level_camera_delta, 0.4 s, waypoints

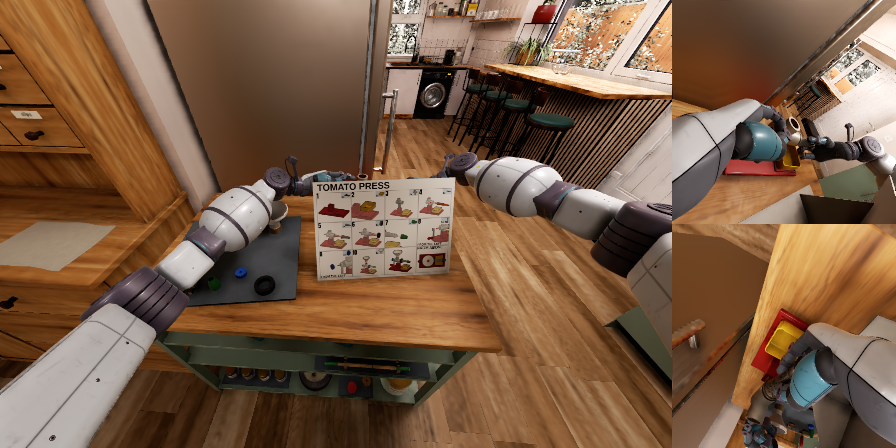R 219 468 742, -98 1 19, 1 100 0, 15, tips 21 40 152, 31 76 154, 6 75 154. L 41 433 686, 94 27 -23, -19 -18 -97, 0, tips 45 -95 117, 41 -136 149, 7 -50 80. Base. Head -10 41. Camera 594, 0 65 76, 100 0 0

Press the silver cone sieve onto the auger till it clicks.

R489499502500500500485t506544478i498468485m501483492 L501500500t500500501i500500500m500500500 B500500499
